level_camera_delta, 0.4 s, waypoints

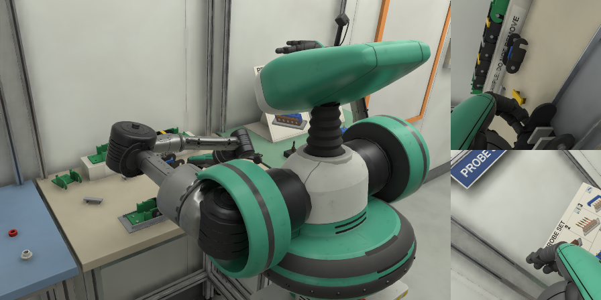R 184 264 1192, -92 10 39, 40 5 92, 96, tips 15 -12 123, 21 106 124, 4 106 125, -13 107 122, -28 104 102. L -70 644 1002, -43 86 -29, 57 1 -82, 48, tips 14 -15 124, 24 -78 126, 6 -78 126, -10 -43 56, -22 -41 51. Base. Camera 1562, 2 45 89, 100 -4 0

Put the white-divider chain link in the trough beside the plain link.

R500500500 L500510500499501501485t502471493i498515497m499515495r500500500l501501501 B500500500
